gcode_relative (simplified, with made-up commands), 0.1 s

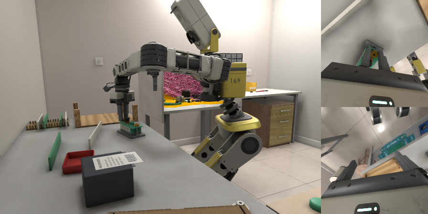R 309 -171 915, 0 0 -100, 0 100 0, 110. L 452 132 806, 0 0 -100, -60 -80 0, 21. Base. Camera 284 1124 1022, 0 -99 -17, -100 1 -2

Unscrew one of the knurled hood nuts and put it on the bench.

T2 G91 G1 X0.3 Y0.8 Z0.0 A0.0 B0.0 C9.5 S0.0
